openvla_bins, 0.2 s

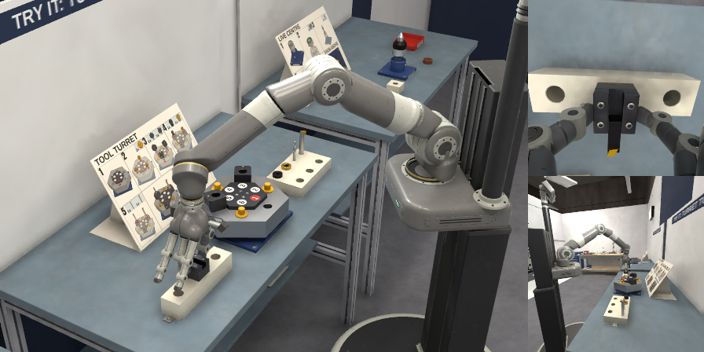R -185 223 1978, -2 86 51, -50 43 -75, 46, tips 0 -37 176, 30 114 166, 0 32 178, -30 116 164. Base. Camera 2133, 1 -85 -53

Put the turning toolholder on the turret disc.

128 115 120 128 128 128 51 128 128 128 128 126 129 128 128 128 128 124 131 128 128 128
